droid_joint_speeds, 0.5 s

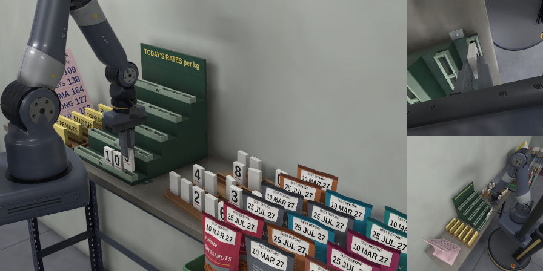R joints -15 27 126 0 27 89, 316 71 97, 0 0 -100, -96 -28 -1, 11. Torso joints 498. Base. Camera -165 -1448 762, 40 84 -37, 90 -43 -2

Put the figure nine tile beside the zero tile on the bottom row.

[0.01, 0.01, 0.00, 0.00, 0.00, -0.01, 1.00, 0.000, 0.000, 0.000, 0.000]
